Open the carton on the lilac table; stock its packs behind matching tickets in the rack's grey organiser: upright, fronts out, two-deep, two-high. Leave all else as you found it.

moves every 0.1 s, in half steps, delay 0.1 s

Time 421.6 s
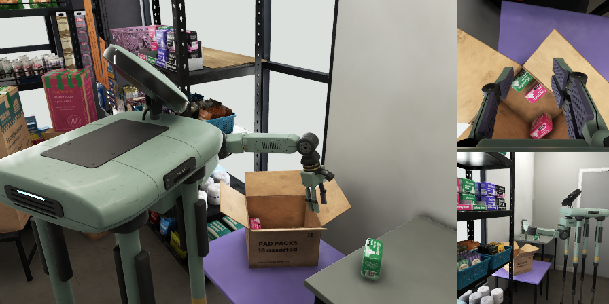C523 R582689561522597492426511433054e485642594

R484510548499538497500
R482512547499538497500
R483512550500536496500
R483512550500536496500
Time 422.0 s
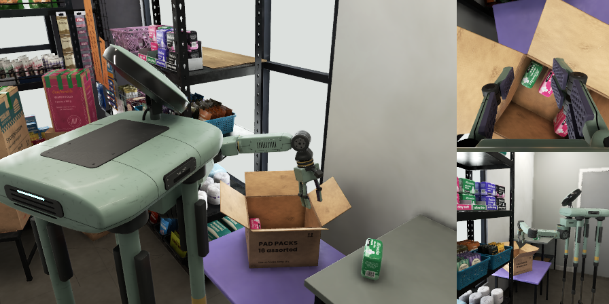C523 R579691571521597485411513456054e479647597

R484512548502536496500
R483512545501538498500
R482518547499538497500
R484526548500536496500
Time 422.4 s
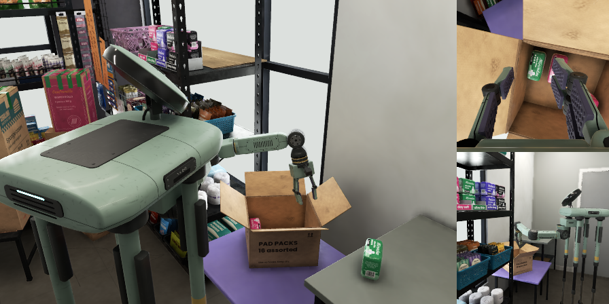C523 R575694582519596479403515482054e475651598

R493554535501526498500
R503588520501514498500
R511606506
R511608501
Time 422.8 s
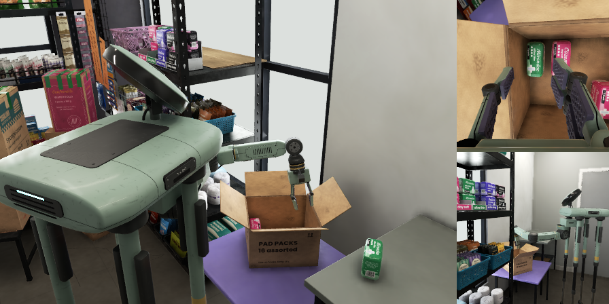C523 R575711588517596476402517498054e474661598

R512606499
R513604500
R511584501e510546489
R506564501
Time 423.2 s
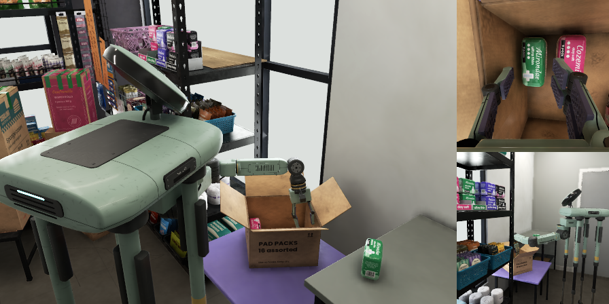C523 R577732588517596476401517498054e477672596

R503536499
hold
hold
hold
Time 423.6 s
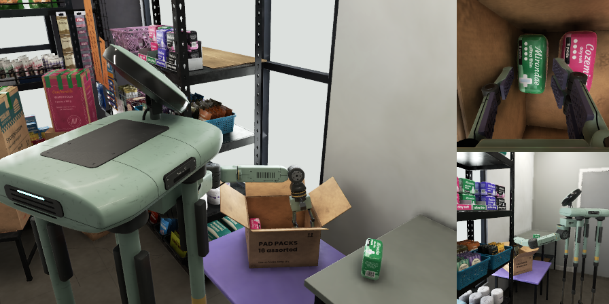C523 R578737588517596476402517498054e477674595

R501510498501500494496
R499520497500500487500
R498526495499498484500
R498526495499498484500
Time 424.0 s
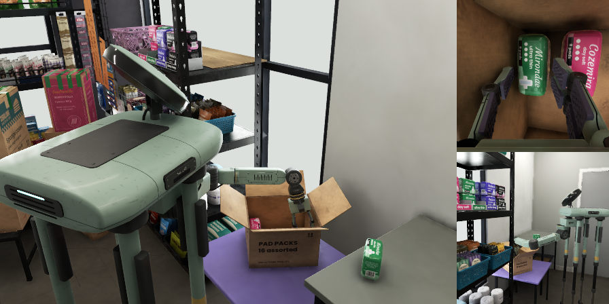C523 R577740588523594477403523498054e474677595

R500526496499498488500
R500526496499500493500
R501524498
R503522499
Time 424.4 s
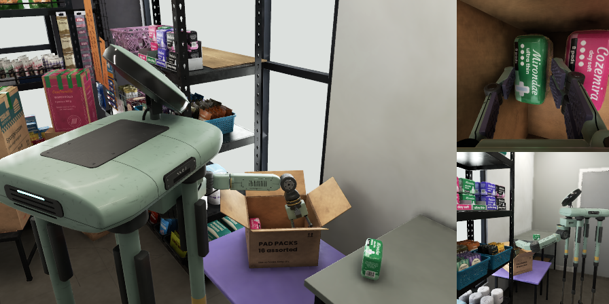C523 R577745587530592476405530497050e469682594

R502514501
hold
hold
R500502500
hold
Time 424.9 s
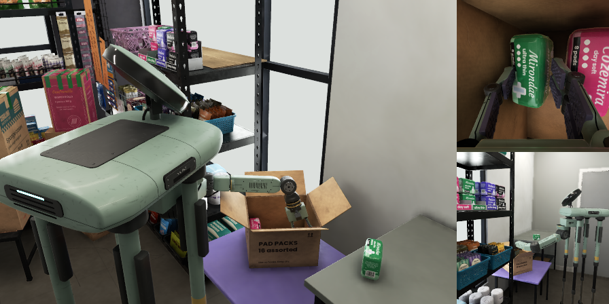C523 R578748587530592476405531497050e469683594

R500502500500500500480
hold
hold
hold
hold
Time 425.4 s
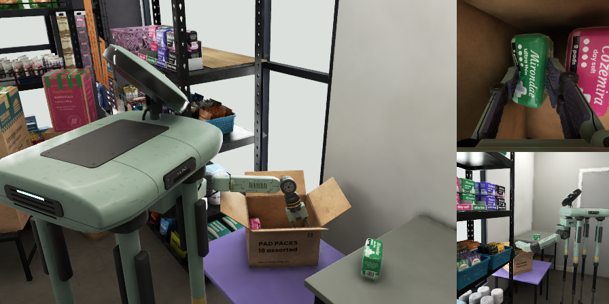C523 R578748587531592476405531497036e469684594

hold
hold
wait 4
R498496499
R496492500
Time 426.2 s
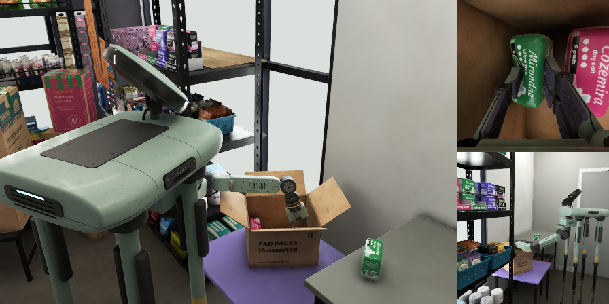C523 R578747587531592476405531497031e469683594

R493490501
R491492500
R491500500
R491506500
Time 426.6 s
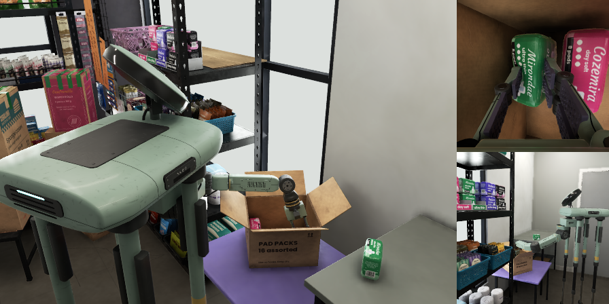C523 R576746587531592476405531497031e468683594

hold
hold
hold
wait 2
R500502500500500500521
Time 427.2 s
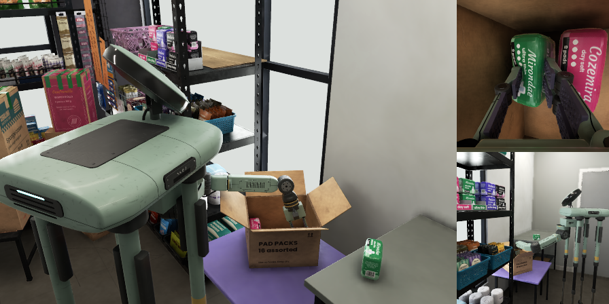C523 R575747587531592476405531497031e467683594

hold
hold
hold
R500500500
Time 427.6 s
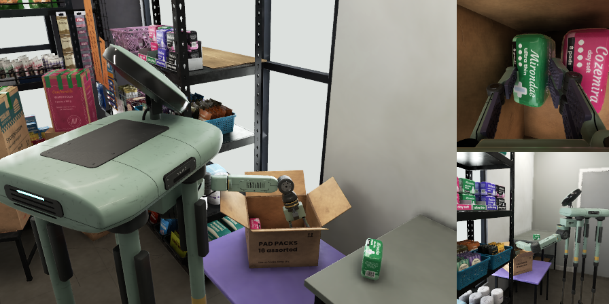C523 R575747587531592476405531497052e467683594

hold
hold
hold
R500494500
R500484500
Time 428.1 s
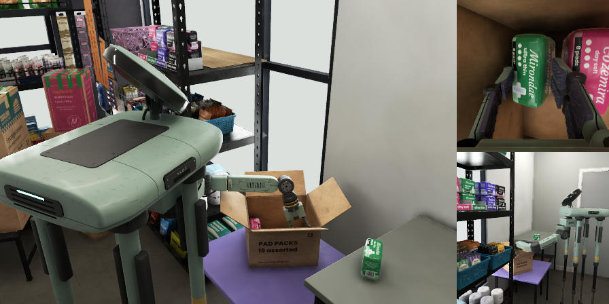C523 R575747587531592476405531497052e467683594

R502474501500500504500
R504472505500500513500
R510472507500502518500
R511472506500504518500
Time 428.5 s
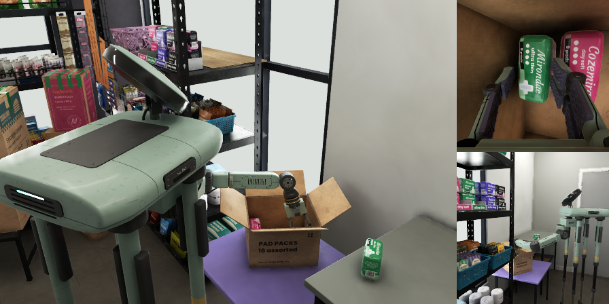C523 R576742587527593476404527497052e469680595

R507480504502502514500
R504490502
hold
hold
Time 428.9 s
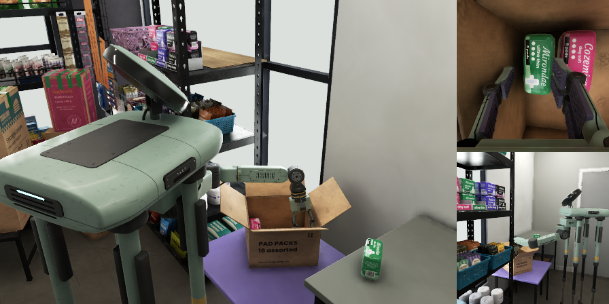C523 R577738588517596477401517498052e477674595

R496518500
R489532499
R491536500
R496534500500502500500
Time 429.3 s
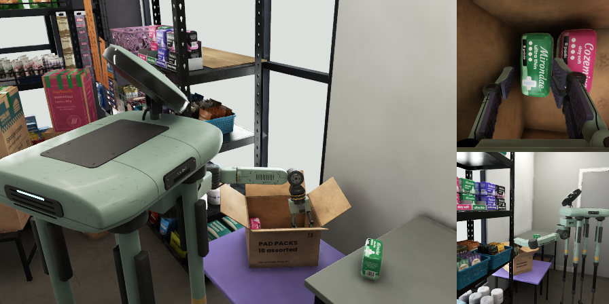C523 R576741588517596477401517498052e476676595

R498534499
R500532500
R500534500
R498532499
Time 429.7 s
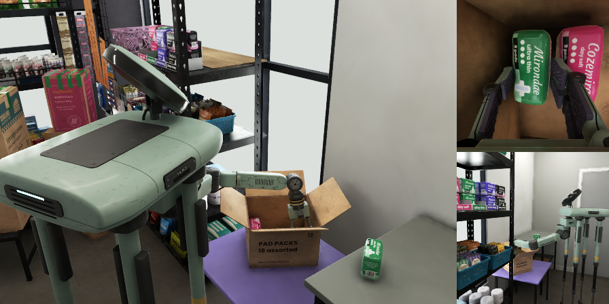C523 R576748588517596476401517499052e476679594

R496524498
hold
hold
hold
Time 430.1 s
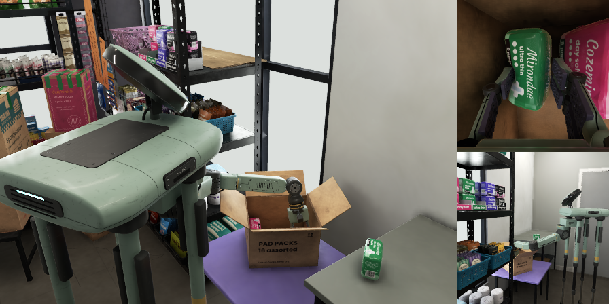C523 R576752588517596476402517499052e476681593

hold
R499504502
hold
hold
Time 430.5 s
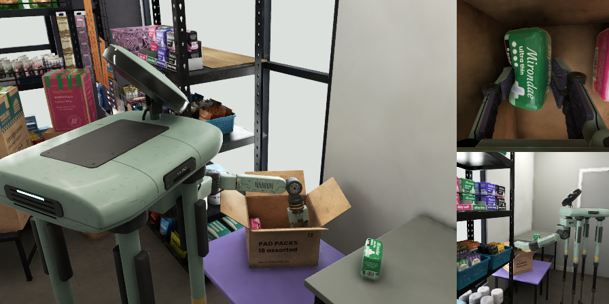C523 R576752588517596476402518499052e476681593

hold
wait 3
R498484499499500502504
R498464499
R500452500
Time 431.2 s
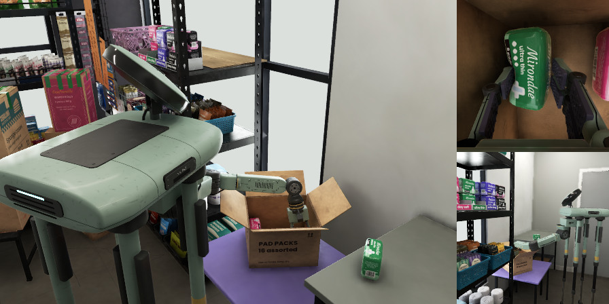C523 R576751588517596476402517499053e476680594

R502450501e497482505
R502454501
R500464500
R500478500
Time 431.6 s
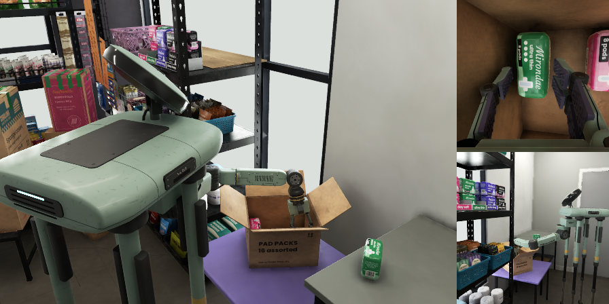C523 R576741588517596476401517499056e476676595

R500492500
hold
hold
R501514498500500500503
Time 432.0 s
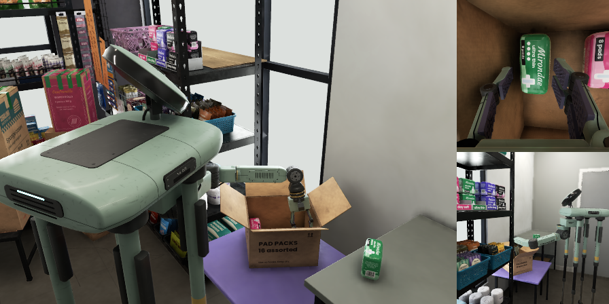C523 R576738588517596476401517499056e476675595

R503530499
R502536501
R502534501
R500534500
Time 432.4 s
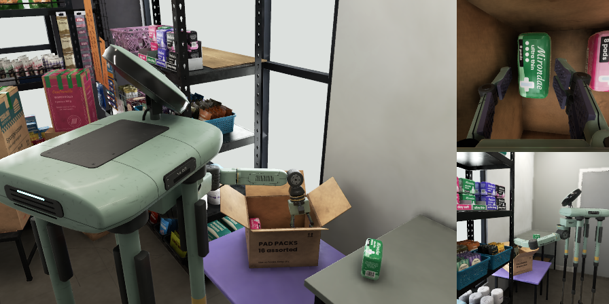C523 R576743588516596476401517499059e476677595

R498534499
R498534499
R500530500
R500518500
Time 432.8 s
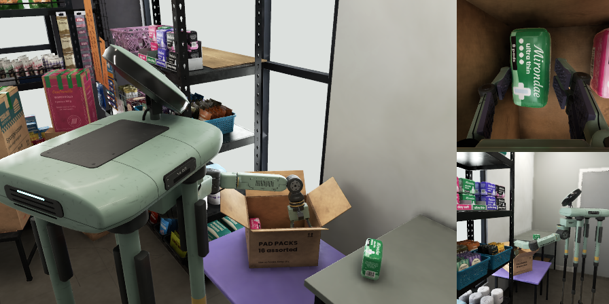C523 R576751588516596476401517499059e477681593

R500506500
hold
hold
R500500500500500500484
hold
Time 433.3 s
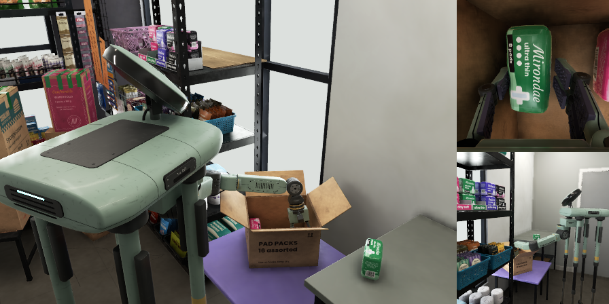C523 R576752588517596476401517499059e477681593

hold
hold
hold
hold
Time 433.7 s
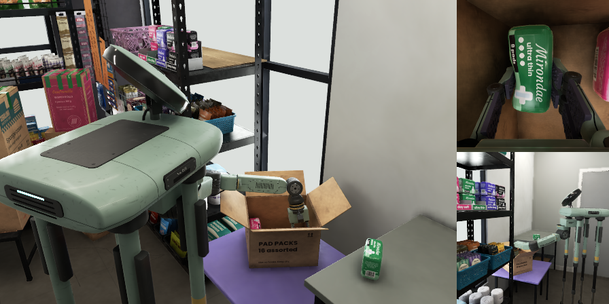C523 R576752588517596476401517499044e477681593

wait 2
R498488499
R496462500
R493434501
R492418503
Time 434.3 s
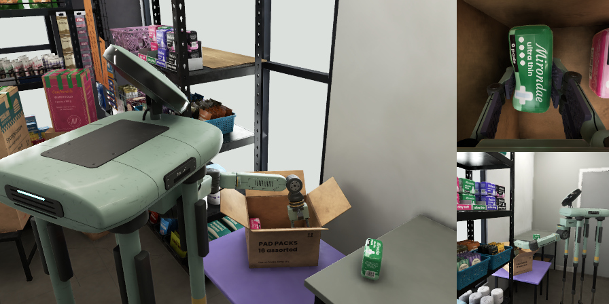C523 R575747588517596476401517499044e476680594

R491406504501500503500
R491396504500500504500
R489390503499500506500
R489388503e501448507
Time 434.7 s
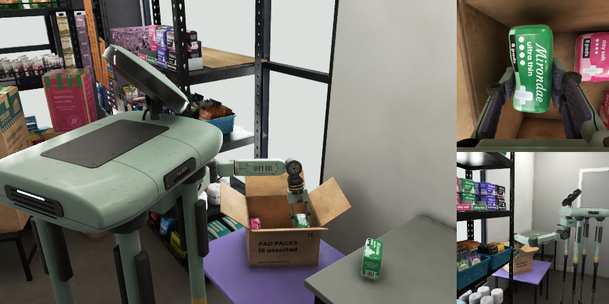C523 R573726589515596477401515499044e474669597

R491388504498500504500
R491390504498500504500
R492388503500500504500
R492386503500500504500
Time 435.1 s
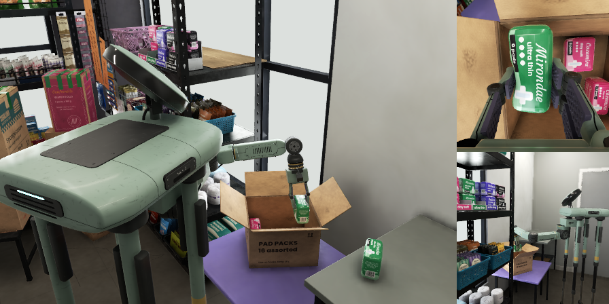C523 R571702589512596476401513499044e474658598

R496400491500492504500
R505426473498478504500
R513450457499468502500
R517468450500464500500
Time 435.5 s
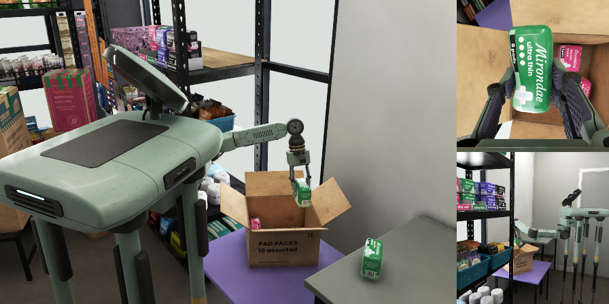C523 R571683586512597477401510488044e476646597

R518478448500462500500
R518484448498462499500
R520484448498462499500
R519482449500462500500
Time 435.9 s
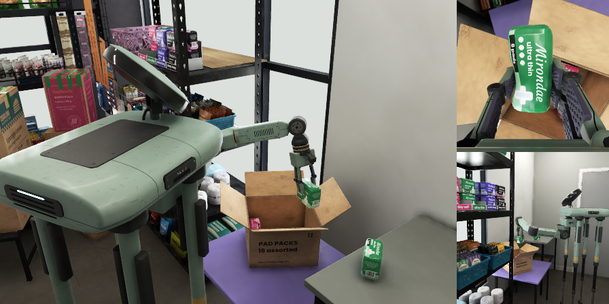C523 R575678575518597482408510462044e476641597

R519482447500462500500
R518484448500464500500
R518484448498462499500
R519482447498462499500
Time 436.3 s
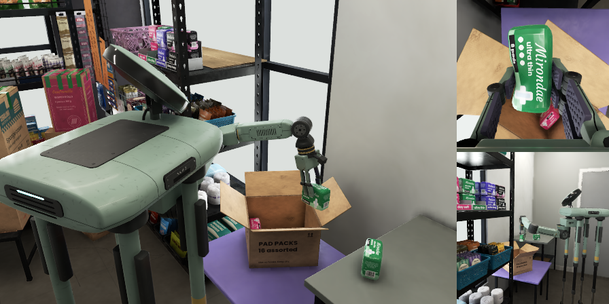C523 R579675564522597488422510438044e479635595

R518480448498462499500
R520482449500462500500
R520482449500462500500
R518482448500462500500
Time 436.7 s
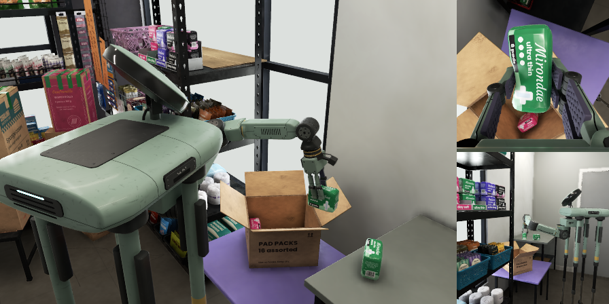C523 R583671552525597495443510418044e485628592

R518482448498464499500e537474476
R518482448498464499500e545492478
R519482447500462500500e550498477
R518484448500462500500e551492470
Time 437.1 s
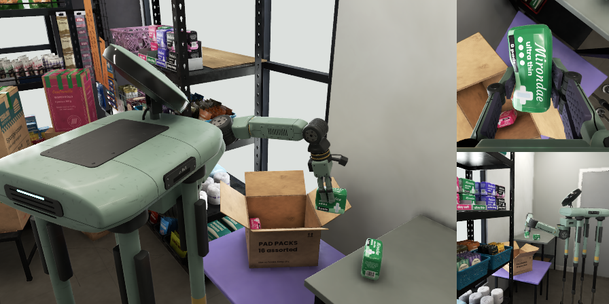C523 R587667541526597501468510406044e493623587

R518482448500462500500e552496469
R518482448500462500500e554496465
R518482448500462500500
R518482448500462500500
